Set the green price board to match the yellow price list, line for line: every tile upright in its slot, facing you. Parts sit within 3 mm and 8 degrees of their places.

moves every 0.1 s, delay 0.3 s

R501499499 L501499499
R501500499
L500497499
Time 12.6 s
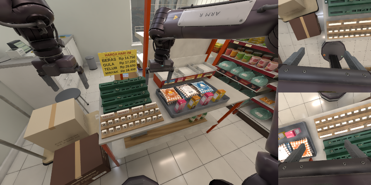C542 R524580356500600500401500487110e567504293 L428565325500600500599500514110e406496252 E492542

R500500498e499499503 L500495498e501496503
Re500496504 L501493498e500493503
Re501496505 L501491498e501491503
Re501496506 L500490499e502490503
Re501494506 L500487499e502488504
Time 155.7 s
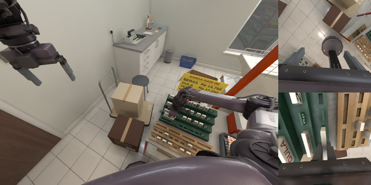C548 R560684345492600503455500411011e607576293 L418563318500600500597500524110e404494243 E486548

R501506498
R500501498
hold
hold
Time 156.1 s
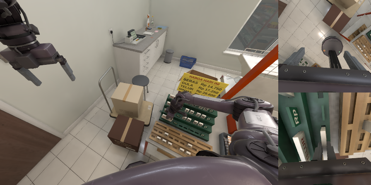C548 R560692345492600504455500411011e604580294 L418563318500600500597500524110e404494243 E486548

hold
R499501499
R500503499
R500504498
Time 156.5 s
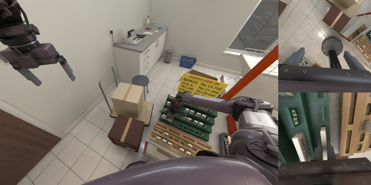C548 R560692345492600504455500411011e604580294 L418563318500600500597500524110e404494243 E486548

R500504498
R501504498
R500504499500500499500
R499503499499500498500
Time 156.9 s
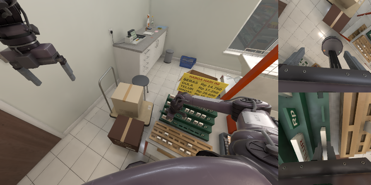C548 R560694345492600504455500411011e603581294 L418563318500600500597500524110e404494243 E486548

R499503499498500496500
R498503500498500495500
R498503500498500495500
R498503499
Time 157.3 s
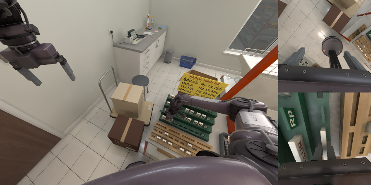C548 R560696345496600502455500411011e601582296 L418563318500600500597500524110e404494243 E486548

R499503499
hold
R500499499500500500500
hold
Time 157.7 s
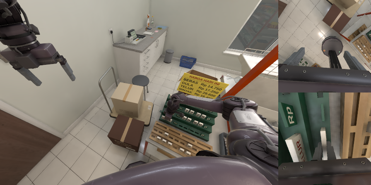C548 R560698345500600500455500411011e598584298 L418563318500600500597500524110e404494243 E486548

hold
R500499499500500500515
hold
hold
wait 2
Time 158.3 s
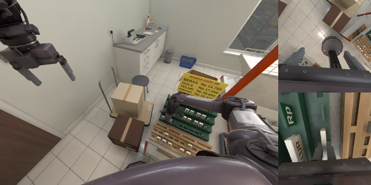C548 R560698345500600500455500411011e598584298 L418563318500600500597500524110e404494243 E486548

hold
R499497499
R499489499
R499478497
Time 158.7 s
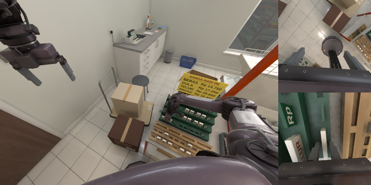C548 R560698345500600500455500411026e598584298 L418563318500600500597500524110e404494243 E486548

R499466492
R499461483
R498470468e519481488
R497483455
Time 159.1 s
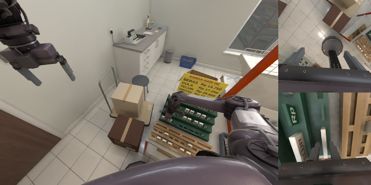C548 R559691344500600500455500411026e602580296 L418563318500600500597500524110e404494243 E486548

R496492450
R497497449
R497498449
R496500449
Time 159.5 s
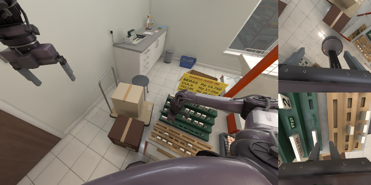C548 R559680330500600500455500411026e611573289 L418563318500600500597500524110e404494243 E486548

R496504450
R497512454
R497526466
R498537479
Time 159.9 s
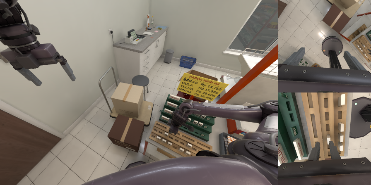C548 R557680308500600500455500411026e616571282 L418563318500600500597500524110e404494243 E486548

R499537491
R500530498
R500520499
R499511499
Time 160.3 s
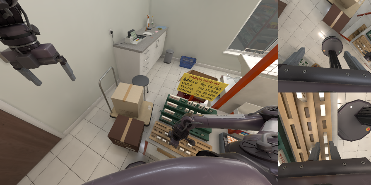C548 R556693296500600500455500411026e614577282 L418563319500600500597500524110e404494244 E486548

hold
R500500499
R500499499
hold
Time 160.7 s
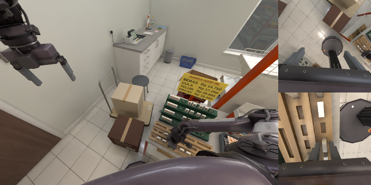C548 R556701295500600500455500411026e613581282 L418563319500600500597500524110e404494243 E486548

R499499500500500500474
Re498499504
R500499499
hold
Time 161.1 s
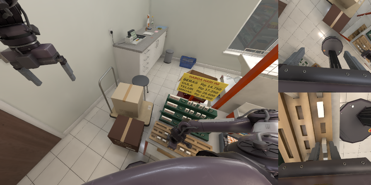C548 R556701295500600500455500411026e613581282 L418563319500600500597500524110e404494243 E486548

hold
hold
R500497499
R500488499
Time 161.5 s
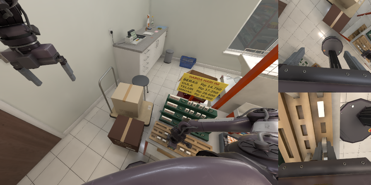C548 R556701295500600500455500411011e612580283 L418563319500600500597500524110e404494243 E486548

R502478502
R509468510
R517465518
R526474528
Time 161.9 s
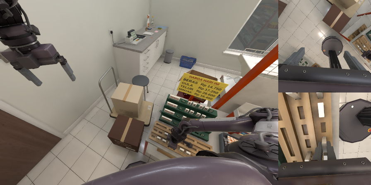C548 R557696296500600500455500411011e614577282 L418563319500600500597500524110e404494243 E486548

R533487535
R536497538
R536502539
R535505538
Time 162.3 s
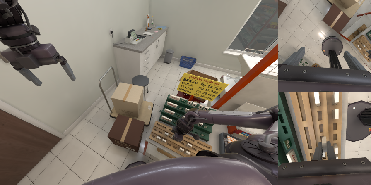C548 R570685310499600500455500411011e619568278 L418563319500600500597500524110e404494244 E486548

R532507535
R527510528501500499500
R519512520
R509512510
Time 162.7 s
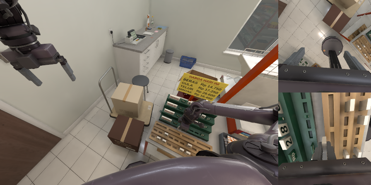C548 R583687325499600499455499411011e618569280 L418563319500600500597500524110e404494243 E486548

R502509503
R500504499
hold
hold
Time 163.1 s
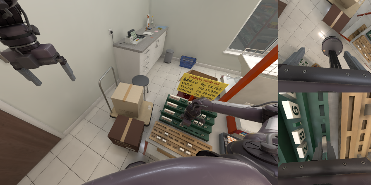C548 R588693331500600500455500411011e615572282 L418563318500600500597500524110e404494243 E486548

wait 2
R499500499
R498501499
R498503499
R499504499
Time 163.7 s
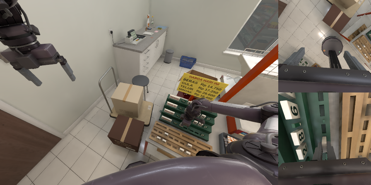C548 R589693331500600500455500411011e615572282 L418563318500600500597500524110e404494243 E486548

R500504499
R500505499e497501505
R499506499
R499504499
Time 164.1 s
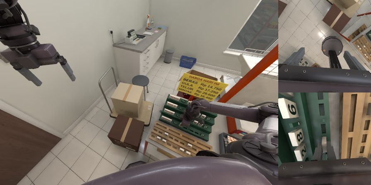C548 R588695331500600500455500411011e615574283 L418563318500600500597500524110e404494243 E486548

R499504499
hold
hold
hold
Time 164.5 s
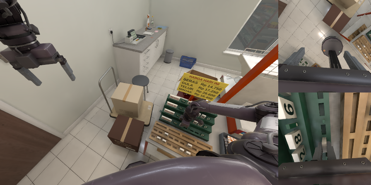C548 R588697331500600500455500411011e614574284 L418563318500600500597500524110e404494243 E486548

R499499499500500500515
hold
hold
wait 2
R500499498
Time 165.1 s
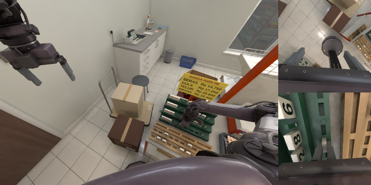C548 R588698331500600500455500411021e613574285 L418563318500600500597500524110e404494243 E486548

R500494498
R500486499
R500473497
R500460493
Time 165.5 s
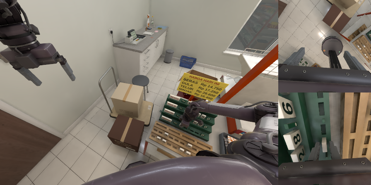C548 R588697330500600500455500411026e614574284 L418563318500600500597500524110e404494243 E486548

R501458483
R502467468
R503479456
R504490450
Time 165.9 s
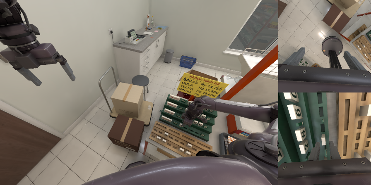C548 R589680326500600500455500411026e619565278 L418563318500600500597500524110e404494243 E486548

R504499450
R503507450
R502517456
R502530466
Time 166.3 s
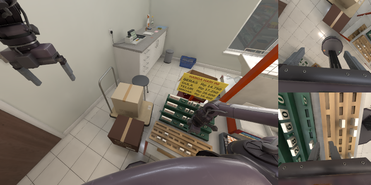C548 R590677308500600500455500411026e624555266 L418563319500600500597500524110e404494244 E486548

R501537479
R500535490
R499527497
R499516499
